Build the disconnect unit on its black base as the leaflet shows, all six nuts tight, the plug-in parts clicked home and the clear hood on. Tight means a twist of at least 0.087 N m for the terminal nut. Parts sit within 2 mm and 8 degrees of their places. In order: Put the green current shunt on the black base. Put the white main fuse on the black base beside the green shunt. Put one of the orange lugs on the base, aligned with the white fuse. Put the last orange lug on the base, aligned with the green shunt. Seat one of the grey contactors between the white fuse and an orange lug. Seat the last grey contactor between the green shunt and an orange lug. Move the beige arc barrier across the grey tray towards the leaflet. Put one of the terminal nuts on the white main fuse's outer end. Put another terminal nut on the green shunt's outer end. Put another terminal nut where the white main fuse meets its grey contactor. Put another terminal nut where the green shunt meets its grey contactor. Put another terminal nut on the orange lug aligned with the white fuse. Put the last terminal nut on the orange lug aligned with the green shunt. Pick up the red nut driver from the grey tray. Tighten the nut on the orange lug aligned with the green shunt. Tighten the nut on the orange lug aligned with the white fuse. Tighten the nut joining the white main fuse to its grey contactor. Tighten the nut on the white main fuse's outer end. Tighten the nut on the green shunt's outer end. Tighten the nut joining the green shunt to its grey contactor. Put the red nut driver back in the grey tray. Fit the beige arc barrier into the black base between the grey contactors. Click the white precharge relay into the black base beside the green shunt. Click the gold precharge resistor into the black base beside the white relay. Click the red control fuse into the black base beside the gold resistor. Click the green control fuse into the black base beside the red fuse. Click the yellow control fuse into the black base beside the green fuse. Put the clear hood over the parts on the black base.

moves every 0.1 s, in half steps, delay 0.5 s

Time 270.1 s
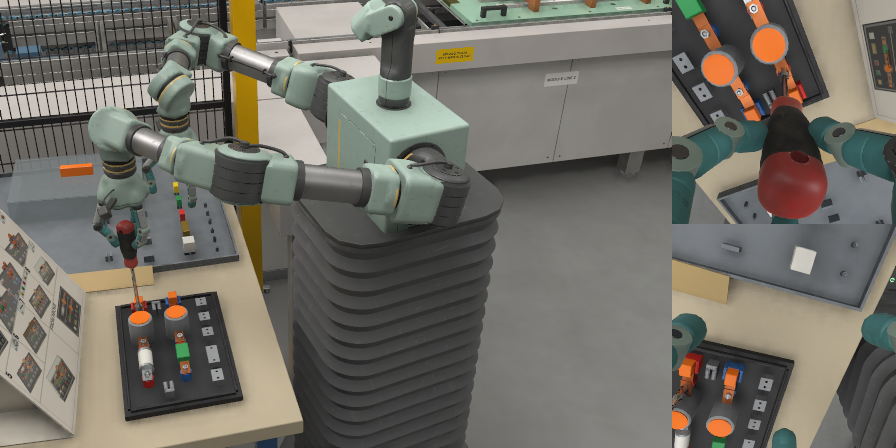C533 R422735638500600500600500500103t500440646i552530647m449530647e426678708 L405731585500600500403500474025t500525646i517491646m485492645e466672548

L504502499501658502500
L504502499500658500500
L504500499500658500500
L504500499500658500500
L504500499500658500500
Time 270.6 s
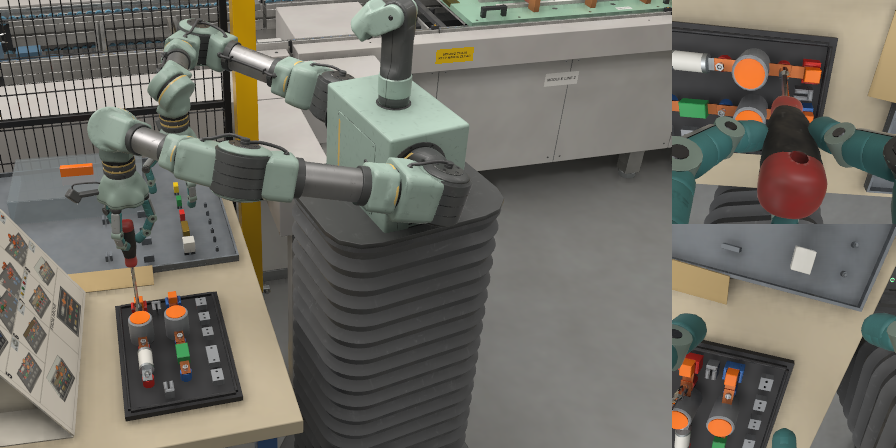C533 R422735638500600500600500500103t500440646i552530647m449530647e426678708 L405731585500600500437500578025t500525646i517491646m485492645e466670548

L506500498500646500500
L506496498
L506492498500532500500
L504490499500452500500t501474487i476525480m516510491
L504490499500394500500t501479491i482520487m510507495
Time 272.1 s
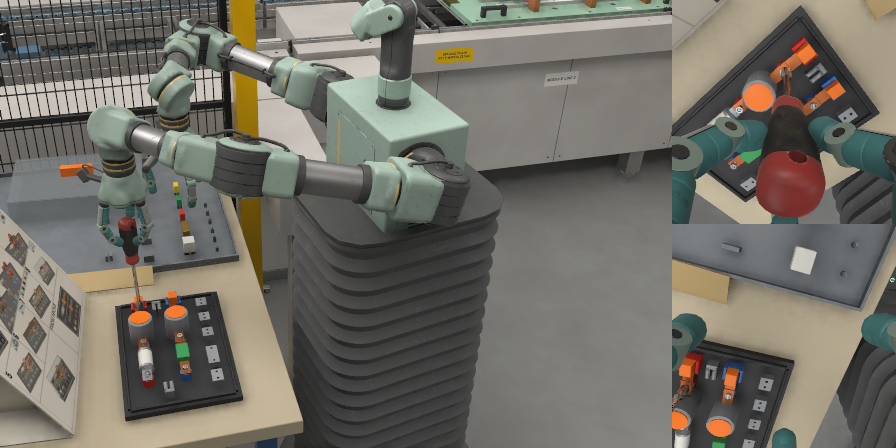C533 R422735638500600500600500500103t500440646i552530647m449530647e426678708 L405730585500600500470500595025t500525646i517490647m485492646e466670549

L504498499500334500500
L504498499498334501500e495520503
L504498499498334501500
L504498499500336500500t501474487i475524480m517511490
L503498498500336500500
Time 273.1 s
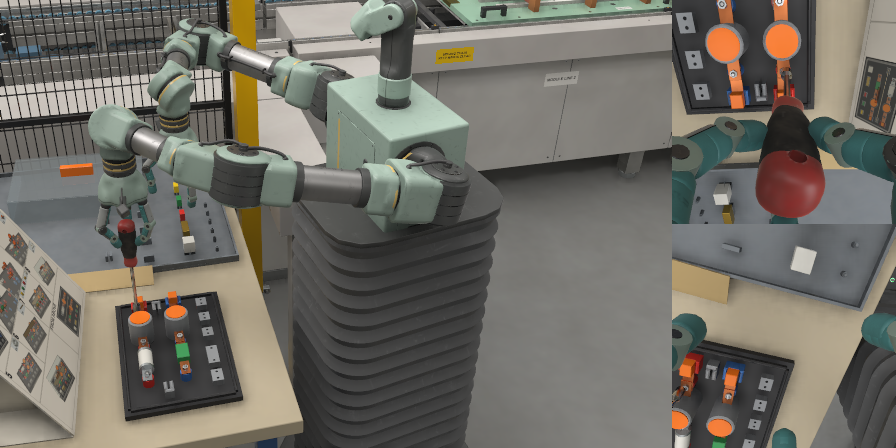C533 R422735638500600500600500500103t500440646i552530647m449530647e426678708 L405731585500600500443499418025t500525646i517491647m485492646e466674548

L504498499500336500500
L503498498500344500500e494526506
L503498498500384500500t501474487m516511490
hold
hold
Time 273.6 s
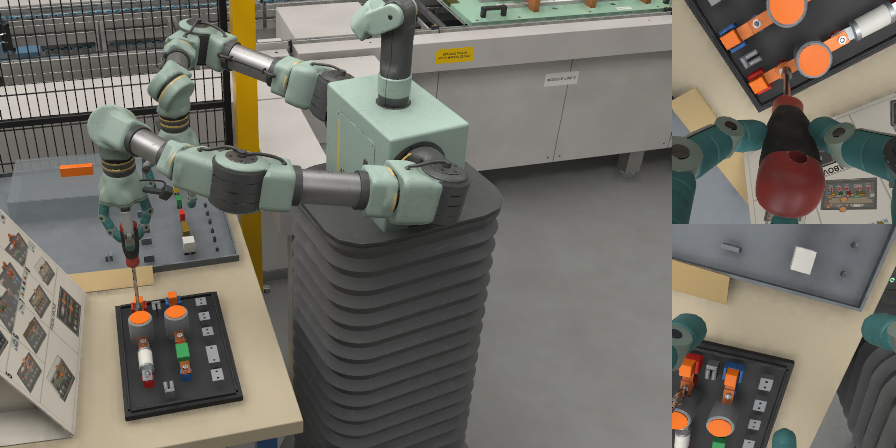C533 R422735638500600500600500500103t500440646i552530647m449530647e426678708 L405731585501600500549499413025t500525646i517491647m485492646e465676548

Lt501480491i481520486m510507495
Lt501481492i482519487m508507495
Lt501481491i481520485
L503498501t501478490m509507495
L499498503
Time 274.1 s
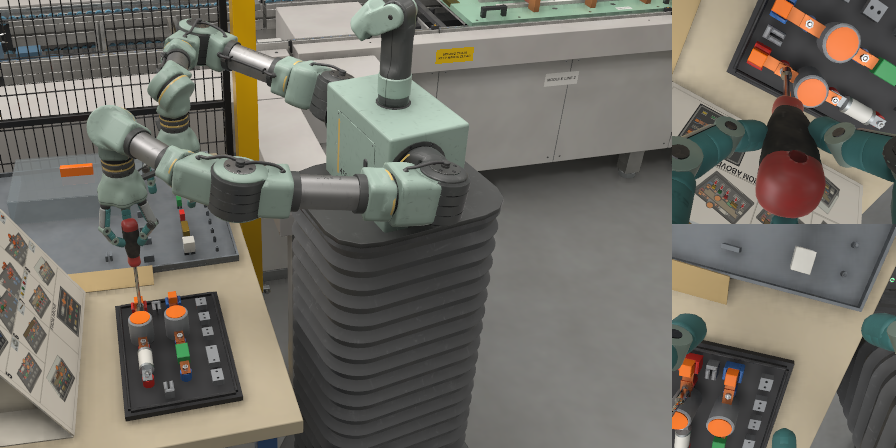C533 R422735638500600500600500500103t500440646i552530647m449530647e426678708 L405731585501600500597499478025t500525646i517491647m485492646e465679548

L498502504
L499508503t501479490
L501510502500526500500t501479491
L503510501500574500500t501478490i478521483m512508493
L502510499500620500500t501476489i476523480m515510491
L502506499501650502500t501476488i477522482m513509492
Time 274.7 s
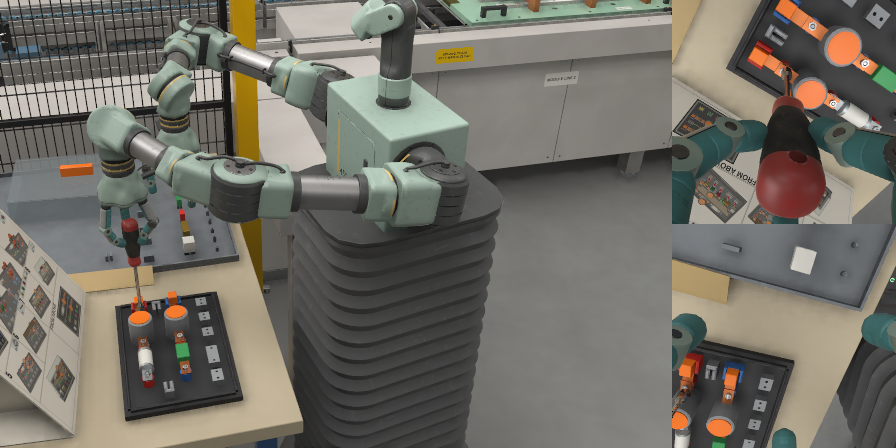C533 R422735638500600500600500500103t500440646i552530647m449530647e426678708 L405731585501600500598499479025t500525646i517490647m485492646e464679549

L503504498501660502500t501476489m515510492
L506504498501664502500t501474487i475523480m518511490
L508502497500666500500t501474487
L507504496500666500500t501474487
L507504496500666500500t501474487i476524480
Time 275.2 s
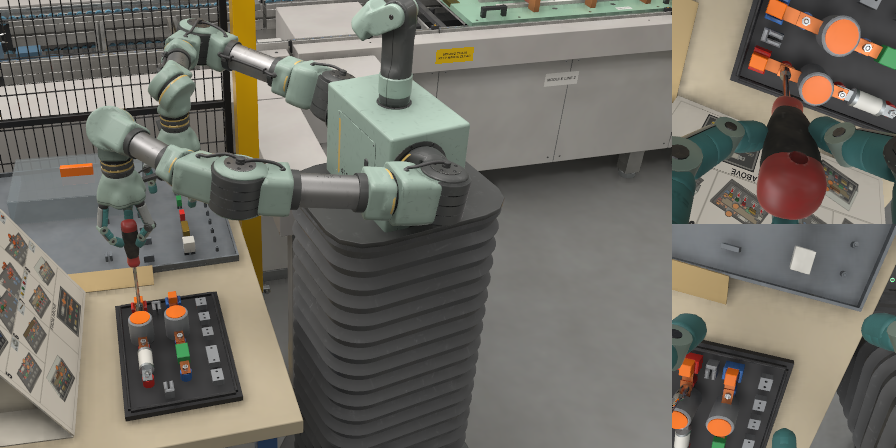C533 R422735638500600500600500500103t500440646i552530647m449530647e426678708 L404731585501600500583499444025t500525646i516491646m485492646e464678550

L508502497500666500500
L508502497501666502500
L508502497501666502500
L507502496501666502500e501498497
L506502498500666500500e499502503
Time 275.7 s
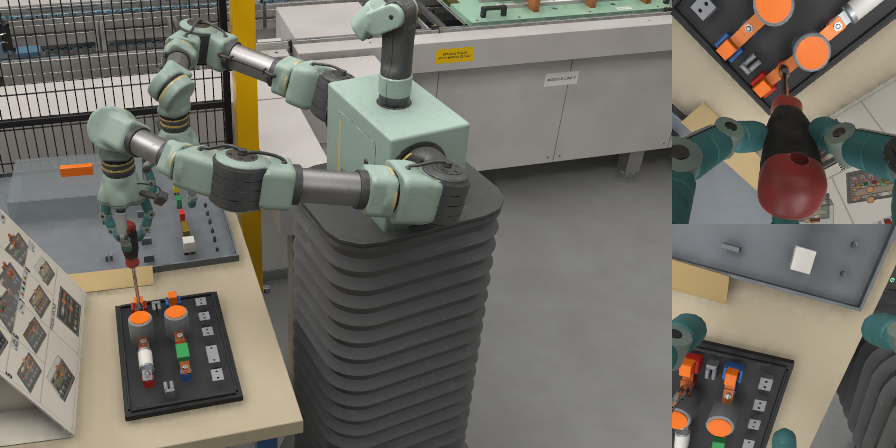C533 R422735638500600500600500500103t500440646i552530647m449530647e426678708 L404731585500600499487499401025t500525646i516490646m485492646e465675549

L506502498500666500500
L504502499500666500500
L503502498500666500500
L504502499500666500500t501474487m517510490
L504502499500666500500
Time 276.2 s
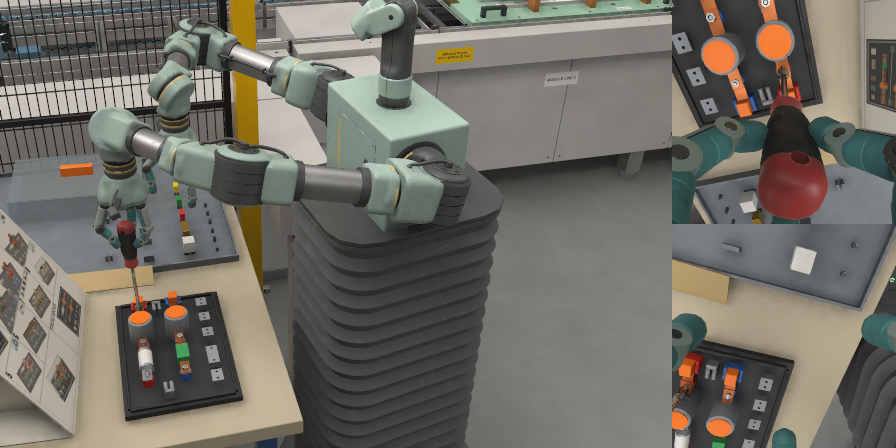C533 R422735638500600500600500500103t500440646i552530647m449530647e426678708 L405732585500600500409500458025t500525646i517491646m485493646e466672548

L504502499501666502500
L504502499502666499500
L504502499502666499500
L504502499500666500500
L504502499500666500500
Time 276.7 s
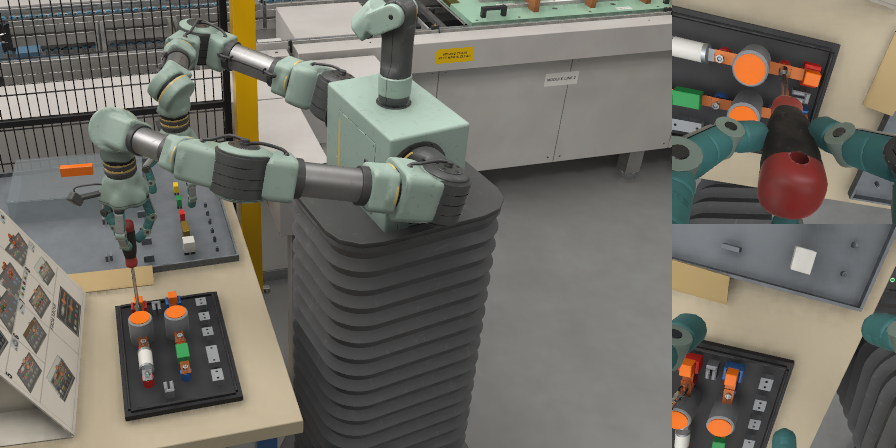C533 R422735638500600500600500500103t500440646i552530647m449530647e426678708 L405732585500600500429500571025t500525646i517491646m485492646e466670548

L504502499500666500500
L506502498500666500500t501474487i477525480m516510491
L504502499500638500500
L504502499500592500500
hold
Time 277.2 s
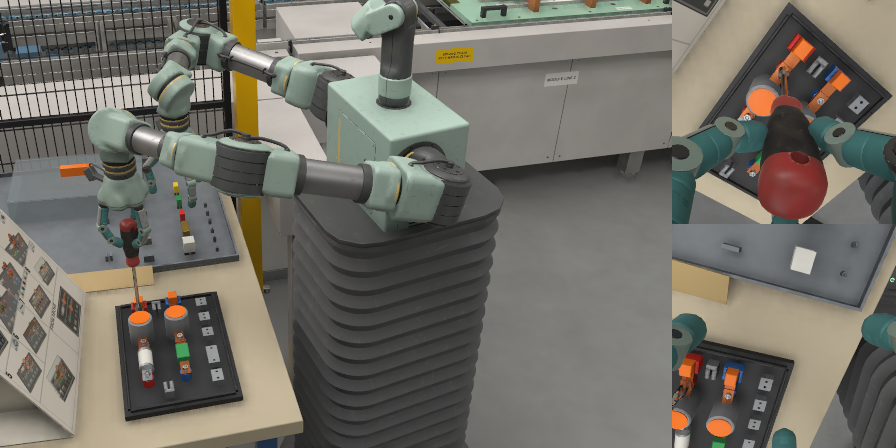C533 R422735638500600500600500500103t500440646i552530647m449530647e426678708 L405732585500600500532500595025t500525646i517491646m485492646e467669549

hold
hold
hold
L506502498500488500500
L506500498500478500500
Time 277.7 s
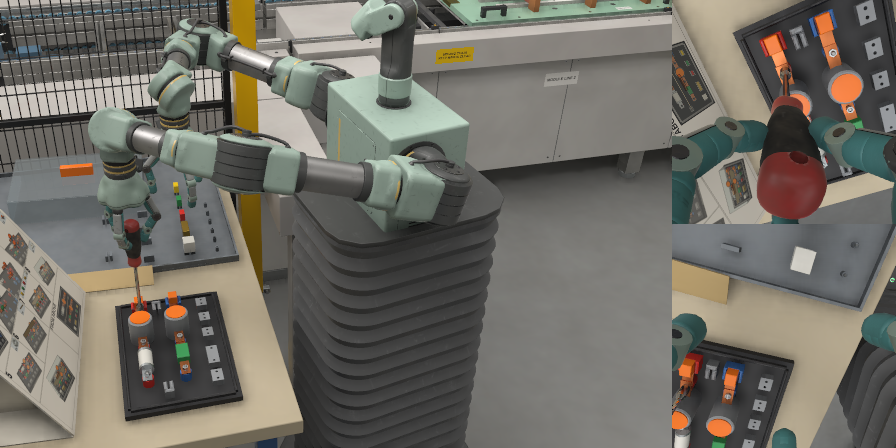C533 R422735638500600500600500500103t500440646i552530647m449530647e426678708 L405732585500600500595500532025t500525646i517491646m485492646e467668550

L506496498500474500500
L504492499500472500500
L504492499500442500500
L504492499500406500500t501479491i482520487m510507495
L504492499500372500500t501481492i483519488m509507495e495514503
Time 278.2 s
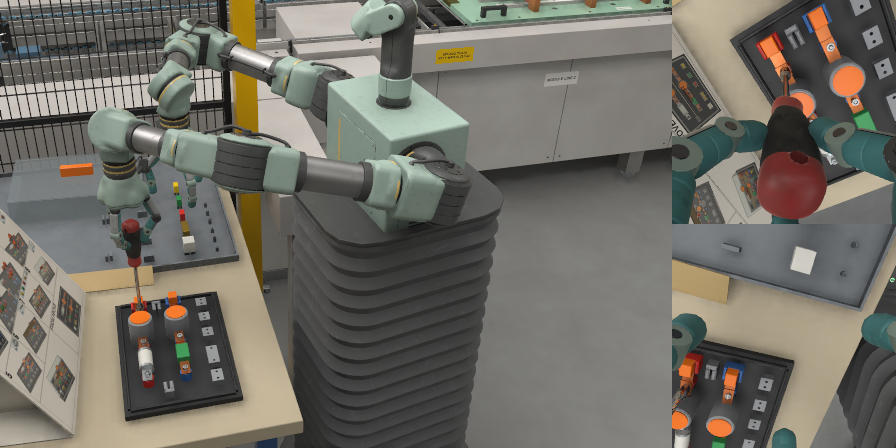C533 R422735638500600500600500500103t500440646i552530647m449530647e426678708 L405732585500600500595500530025t500525646i517491646m485492646e467668549

L504494499500358500500t501478490i479520484m512509493
L504496499500354500500t501473487i475522481m515510491
L506498498500352500500t501471485i473524478m518512489
L505498497500352500500t501473487
L504496499501352502500t501474487i475523479
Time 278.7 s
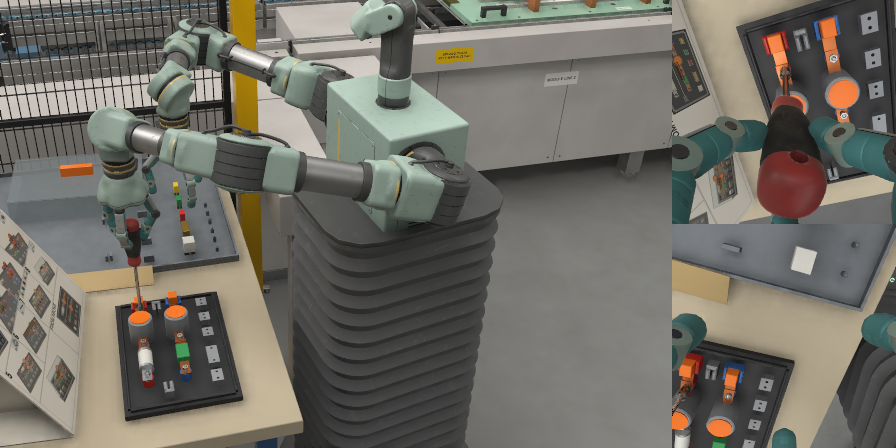C533 R421735638500600500600500500103t500440646i552530647m449530647e426678708 L405731585500600500578500563025t500526646i517491647m485492646e467667549

L504496499501352502500t501474487i475523480
L504496499500352500500
L506498498500352500500
L504496499500352500500
L504496499500352500500
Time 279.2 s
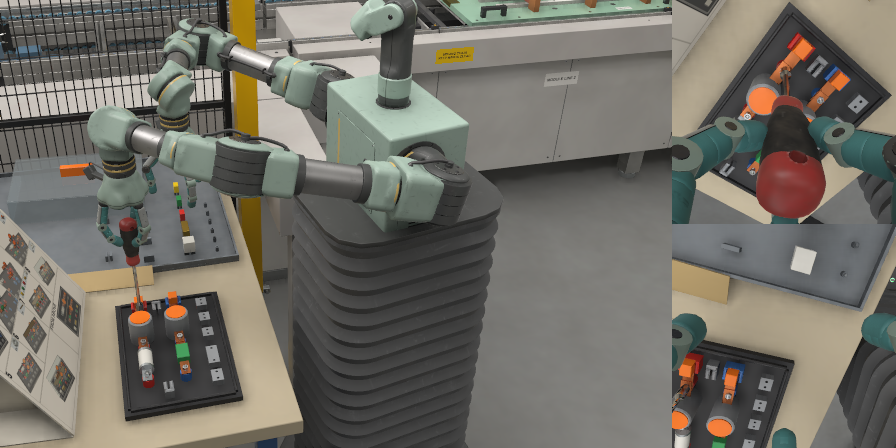C533 R421735638500600500600500500103t500440646i552530647m449530647e426678708 L405731585500600500490500600025t500525646i517490647m485492646e466669549

L504496499500352500500t501474487i475524480m517511490
L504498499500350500500
L504498499500358500500
L503498498500396500500
L504496499500440500500
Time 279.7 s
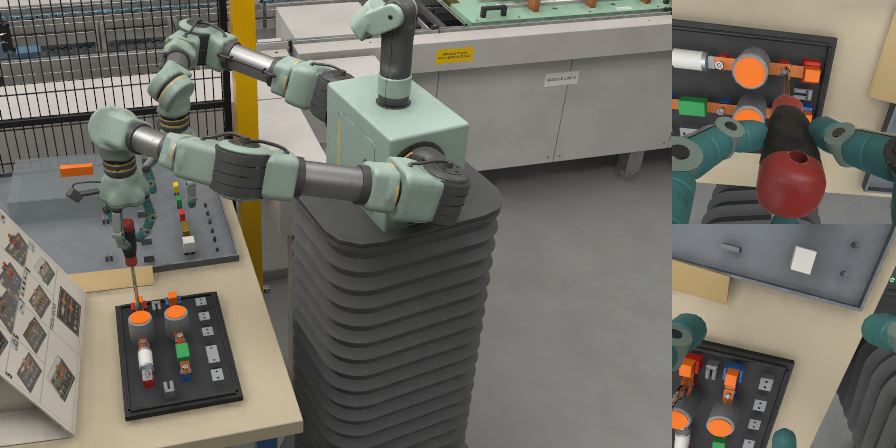C533 R422735638500600500600500500103t500440646i552530647m449530647e426678708 L405731585500600500411500546025t500525646i517490647m485492646e466670548

hold
Lt501476488i478523482m513509492
Lt501481492i483519487m509507495
Lt501481492i482519487
L506498498t501480491i481520486
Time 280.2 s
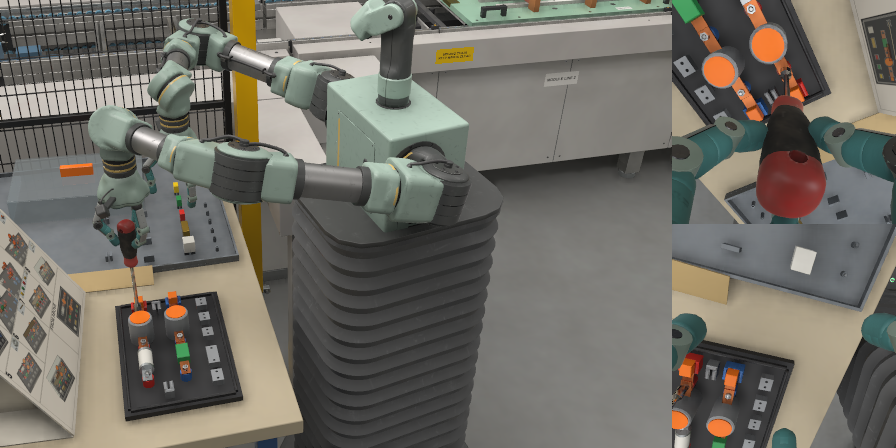C533 R422735638500600500600500500103t500440646i552530647m449530647e426678708 L405731585500600500407500462025t500525646i517490647m485492646e466671548

L509498499t501478490
L509502499
L509506499e497516499
L506508498501526502500
L503506498501572502500
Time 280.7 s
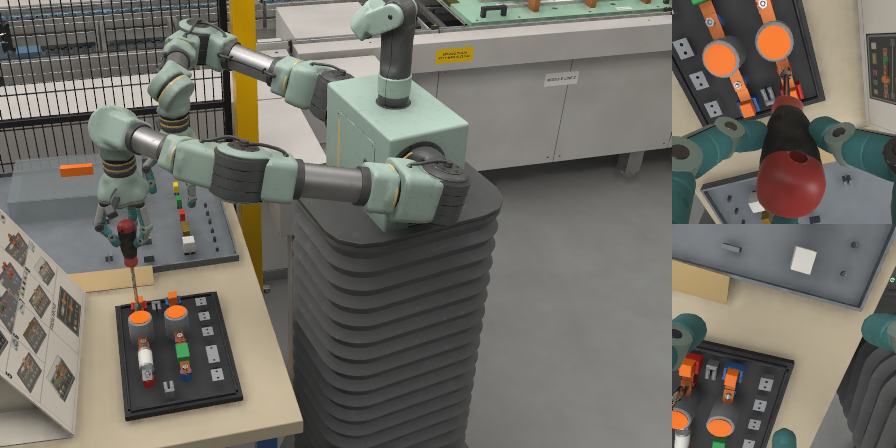C533 R422735638500600500600500500103t500440646i552530647m449530647e426678708 L405731585500600500412500453026t500526646i517490647m485492646e466671548

L504500499500616500500
L504498499500644500500t501477489i480521484m511508493
L504496499500656500500t501478490i481520486m510507495
L503496498500658500500t501479491
L503496498501660502500t501478490
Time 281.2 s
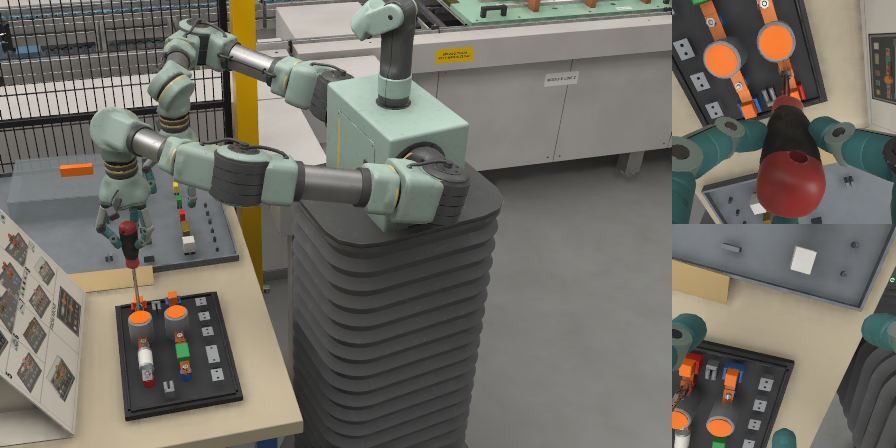C533 R422735638500600500600500500103t500440646i552530647m449530647e426678708 L406732585500600500409500458025t500526646i517490647m485492646e466673547

L503498498501660502500
L503498498501660502500t501476488i481523484m515507492
L502496499500660500500t501473486i480525481m520507489
L502496499500644500500t501472486i479527479m524508487
L503496501500614500500t501474487i481529479m525507487
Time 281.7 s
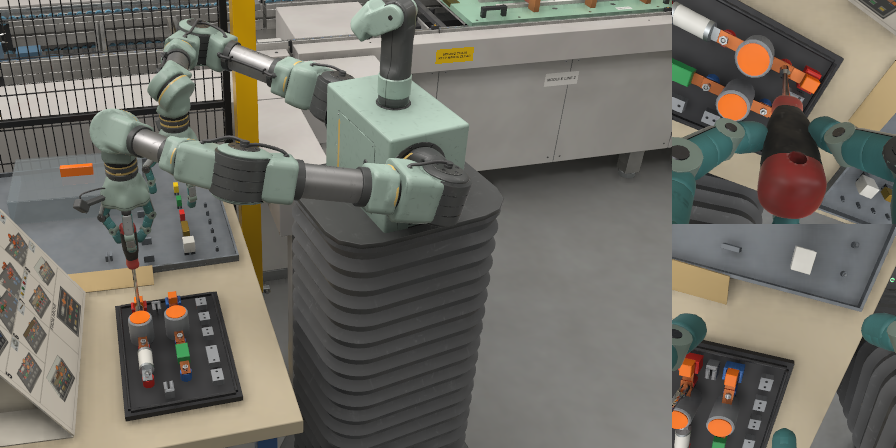C533 R422735638500600500600500500103t500440646i552530647m449530647e426678708 L406732585500600500413500550026t500526646i515490647m483493646e466671548

L504498499500492500500i484530480m526505487
Li487531482m528503487
hold
hold
hold
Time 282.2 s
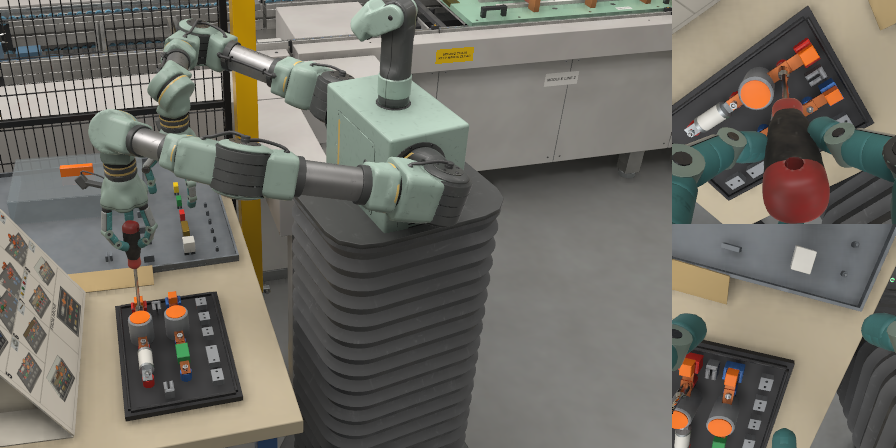C533 R421735638500600500600500500103t500440646i552530647m449530647e426678708 L405733585501600500499500600026t500525646i509487645m479496647e467669549

L504498499500516500500
L504498499500530500500
L504498499500530500500
Lm526505487
hold
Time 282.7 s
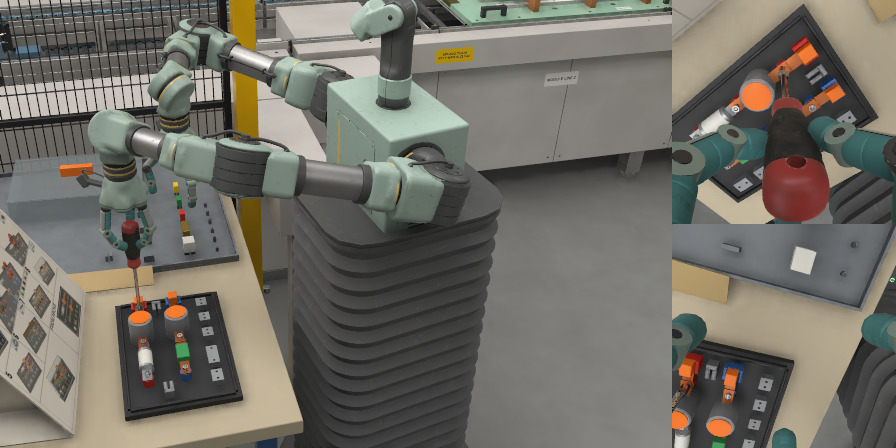C533 R422735638500600500600500500103t500440646i552530647m449530647e426678708 L405733585501600500486500599025t500525646i512489646m482493646e467669549

Li484531481m527505486
hold
Lm528504486
L506496501500486500500
L507496500500452500500
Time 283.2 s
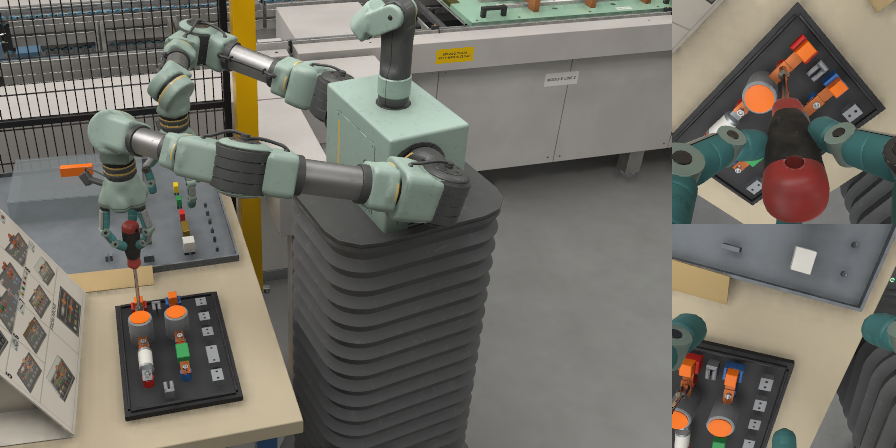C533 R421735638500600500600500500103t500440646i552530647m449530647e426678708 L405733585501600500498500600025t500525646i511488646m481494646e467669549

L506494498500436500500
L506490498501446502500
L504482499501470502500
L504474499
L504466499i477527480m521509487
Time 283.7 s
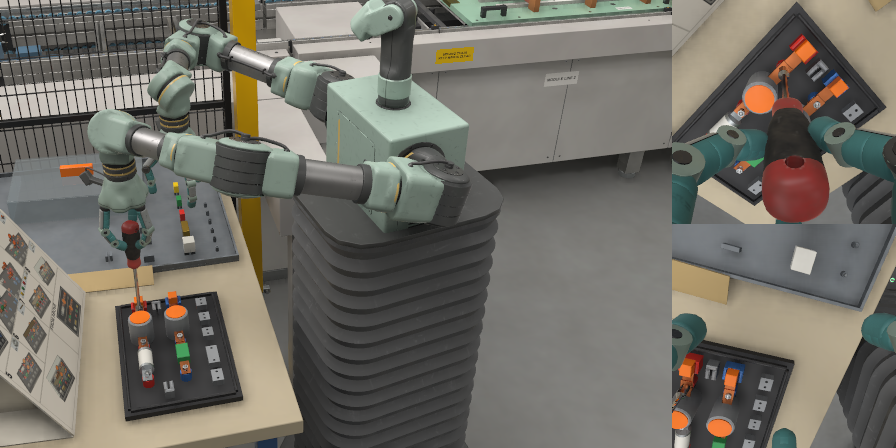C533 R422735638500600500600500500103t500440646i552530647m449530647e426678708 L405733585501600500495500600025t500525646i512488646m482493646e467669549

L504458499
L505450497501484502500t500475488i468515479m520517483
L509446492500456500500
L510464483499418498500i466513478m517518485
L509474474499386498500t500477490i471515481m516516487
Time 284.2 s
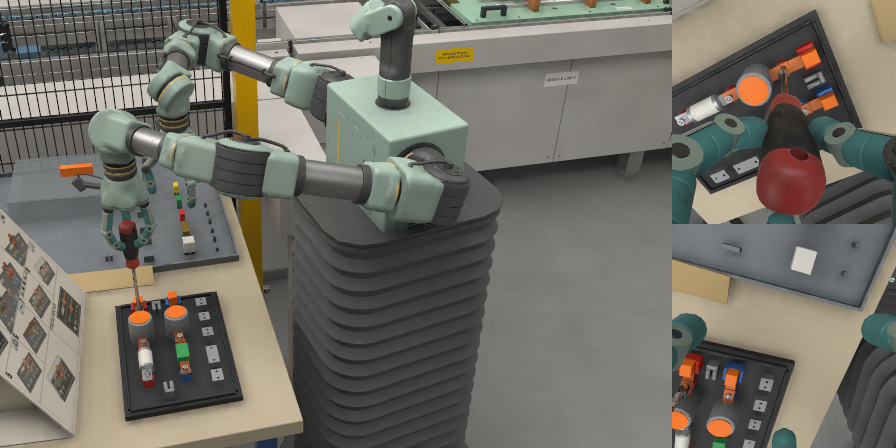C533 R421735638500600500600500500103t500440646i552530647m449530647e426678708 L405732585501600500468500595025t500526647i519492647m490489645e467669549

L510484472500364500500t500480492i476514485m514513490
L512490471500352500500t500478490i475516483m518514487
L513490472498348501500t500476488i473518481m521515484
L514492474498348501500t500474488i472518480m522516483e502508482
L513494472497348499500e502514482
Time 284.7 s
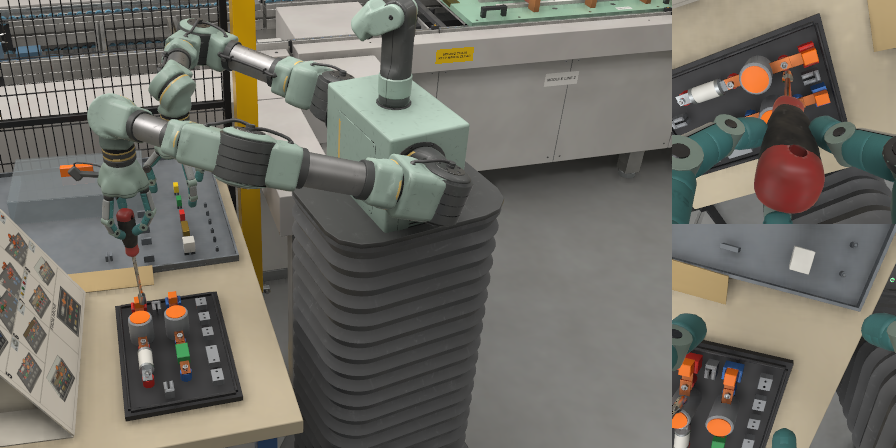C533 R422735639500600500600500500103t500440646i552530647m449530647e426678708 L406723584500600500445500583024t500526647i517490647m490490644e468664549

L513496472500348500500i472519480
L512498471500348500500
L510496472500348500500
L510498472500348500500
L513498472500346500500
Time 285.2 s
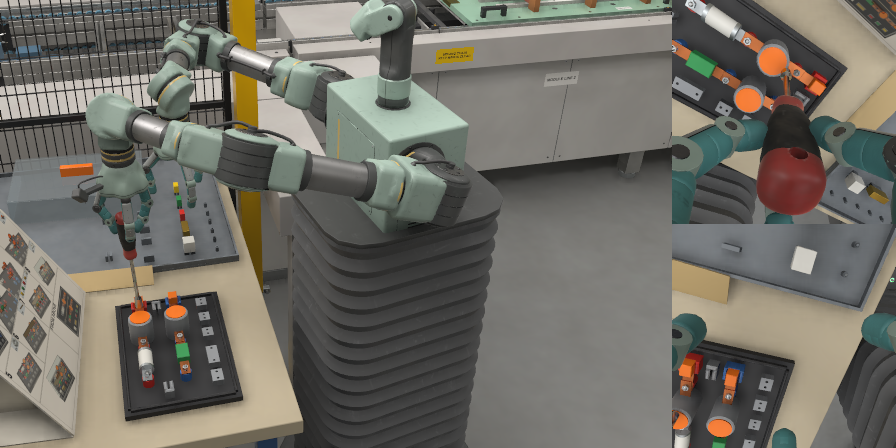C533 R422735638500600500600500500103t500440646i552530647m449530647e426678708 L407722578500600500400500499024t500526647i517491647m490490644e470664543

L513500472500346500500
L513500472500348500500i473520480m521515484
L512500471500348500500
L512502471500348500500
L512506471500348500500
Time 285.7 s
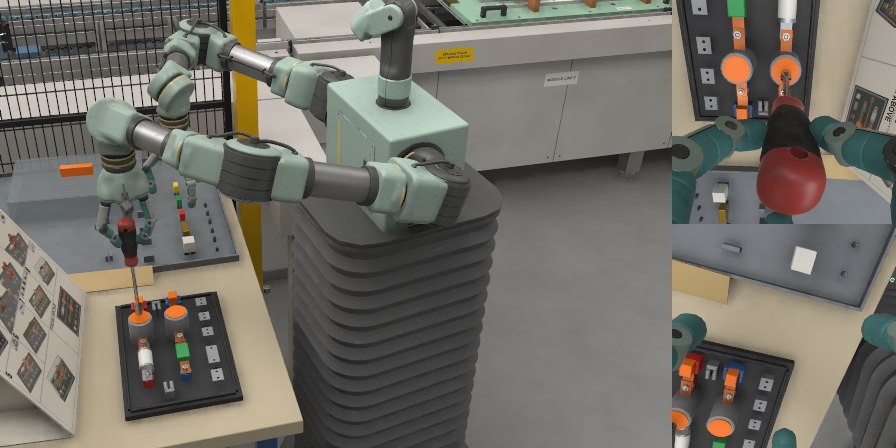C533 R421735638500600500600500500103t500440646i552530647m449530647e426678708 L408722573500600500449500414024t500526647i517491647m490490644e471666538

L510510472500348500500
L510520476500362500500
L510534479500388500500
L508538487500424500500i473521479
L506528491
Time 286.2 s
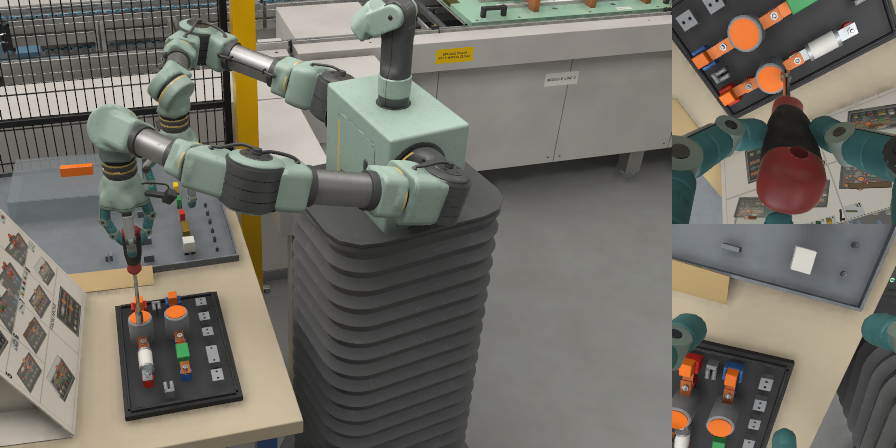C533 R422735638500600500600500500103t500440646i552530647m449530647e426678708 L410723567500600500548500412024t500526647i518491647m490489644e472668533

L505512497t500477489i476520482m518513487
Lt500481492i481517487m513510492
hold
hold
hold
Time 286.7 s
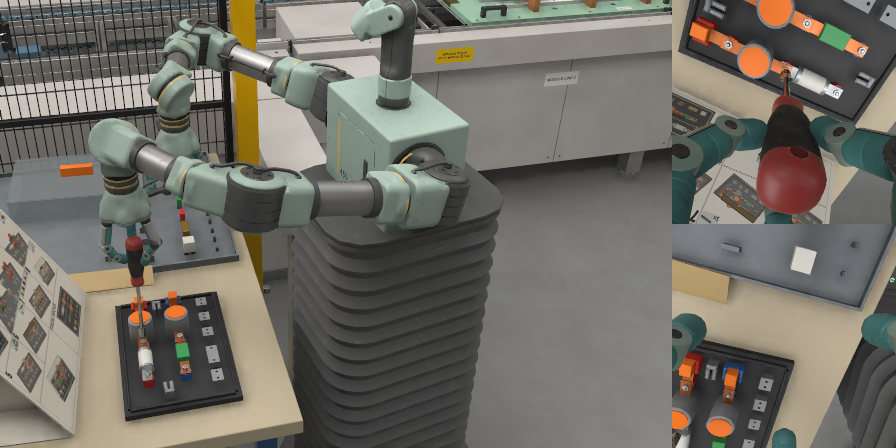C533 R422735638500600500600500500103t500440646i552530647m449530647e426678708 L411727563500600500595500470024t500526647i518491647m490489644e473673529

L501498502
L499500503
L501506504i482518487
L501510502500506500500
L503510501500546500500
L504506499500592500500
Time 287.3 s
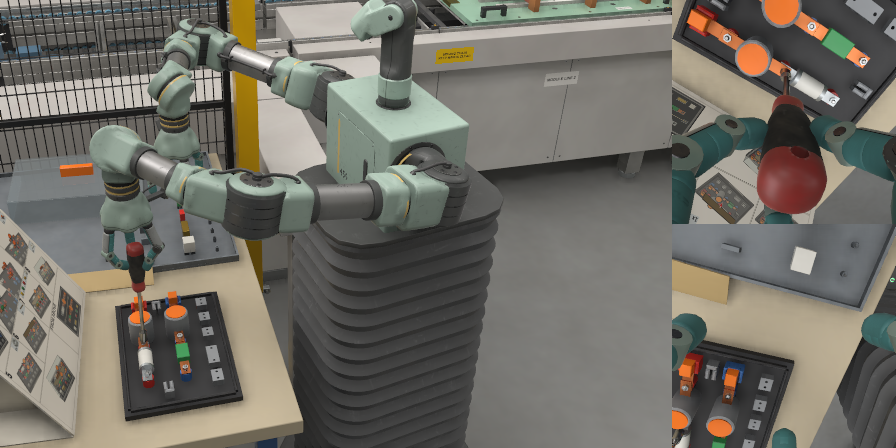C533 R422735638500600500600500500103t500440646i552530647m449530647e426678708 L411729563500600500597500477025t500526647i518491647m490489644e473674528

L504500499500630500500e498494508
L504498499500648500500t499479491i480519486m514510491
L504498499500654500500t499477489i477520483m517511488
L503498498500656500500t499474487i474521480m519513486
L505496497500656500500t499473487i473522479m520514485
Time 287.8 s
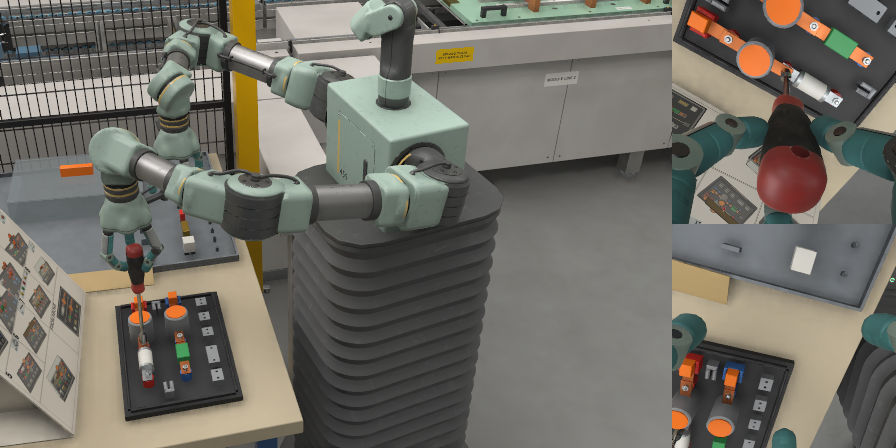C533 R421735638500600500600500500103t500440646i552530647m449530647e426678708 L411731564501600500594499467025t500527647i519492647m490489644e472675529

L505496497500656500500
L505496497501656502500m519514486
L505496497501656502500
L505496497500654500500
L505496497500654500500
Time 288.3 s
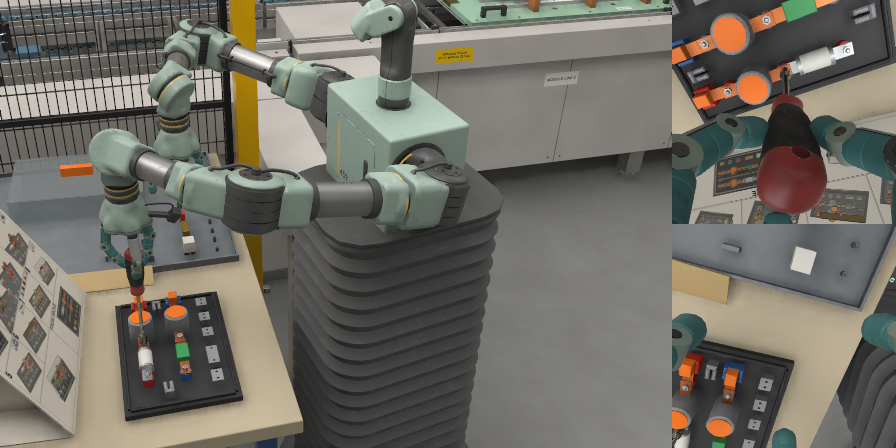C533 R422735638500600500600500500103t500440646i552530647m449530647e426678708 L411731564501600500524499403024t500526647i519492647m491489644e473672530

L504496499500656500500
L504496499500656500500
L504496499500656500500
L504496499500656500500
L504496499500656500500
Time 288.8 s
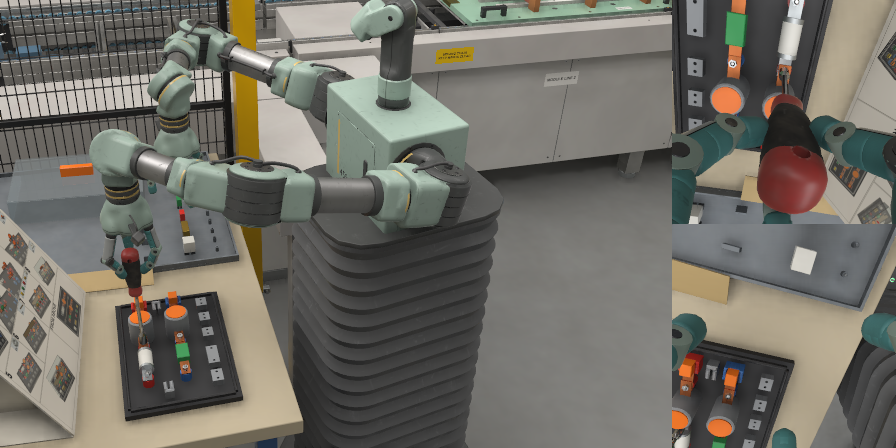C533 R422735638500600500600500500103t500440646i552530647m449530647e426678708 L411731563500600499428500431024t500526647i519492647m491489644e474669530

L504496499501656502500
L504496499503656501500
L504496499500654500500
L504496499500654500500i473523479m518514487
L504496499500656500500
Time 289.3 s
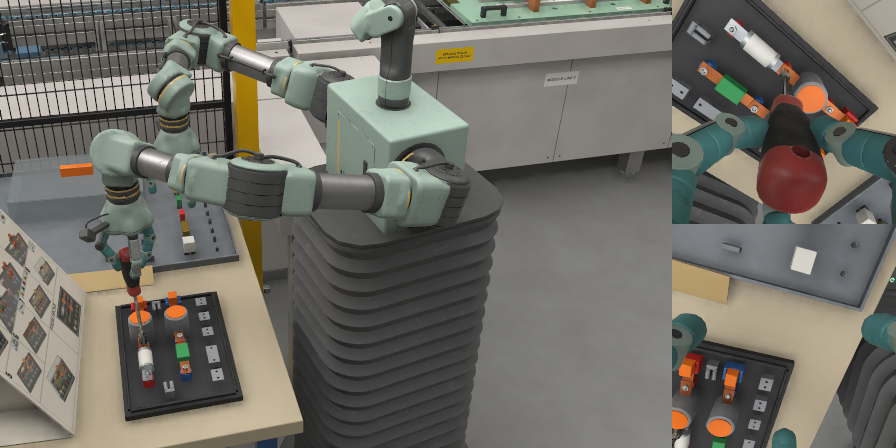C533 R421735638500600500600500500103t500440646i552530647m449530647e426678708 L411731563500600499404500529024t500526647i519492647m491489644e474667530

L504496499500656500500
L504496499500656500500
L504496499500656500500
L503496498500646500500
L503490498500596500500
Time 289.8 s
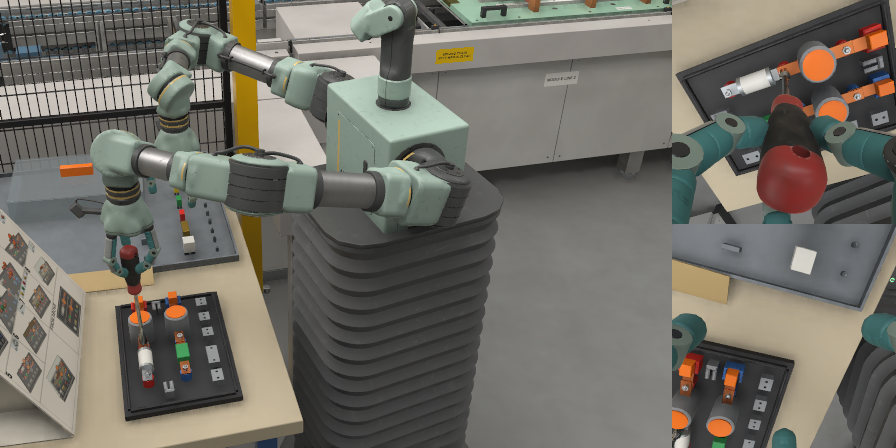C533 R421735638500600500600500500103t500440646i552530647m449530647e426678708 L411731563499600500477500597024t500526647i519492647m491489644e474666531

L503486498500530500500
L504486499500450500500t500473486m517514487
L504490499500392500500
L504494499500356500500e494514502
L504496499500342500500
